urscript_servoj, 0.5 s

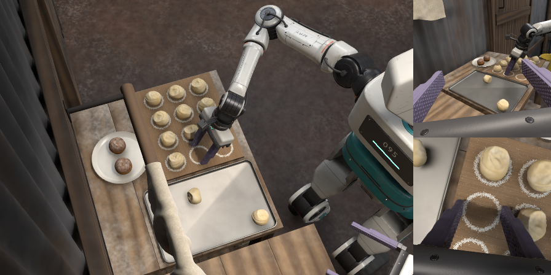R joints 28 77 -41 116 -122 68 48, 454 -404 32, 37 -6 -93, -16 -99 0, 62. L joints 7 40 13 134 -76 65 -28, 396 124 315, 38 -92 -13, -92 -38 6, 128. Torso joints 329. Base. Camera 918 190 1639, -28 -35 -89, -81 58 3
servoj([0.4828, 1.3456, -0.7134, 2.0269, -2.1295, 1.1910, 0.8316]) # right
rq_move(132) # right
servoj([0.1142, 0.6909, 0.2342, 2.3311, -1.3256, 1.1275, -0.4803]) # left
rq_move(0) # left
set_torso([0.329])
set_base([0.000, 0.000, 0.0000])

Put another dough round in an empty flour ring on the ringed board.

servoj([0.5713, 1.3002, -0.6815, 2.0300, -2.0839, 1.3235, 0.8160]) # right
rq_move(122) # right
servoj([0.1157, 0.6912, 0.2324, 2.3298, -1.3262, 1.1272, -0.4800]) # left
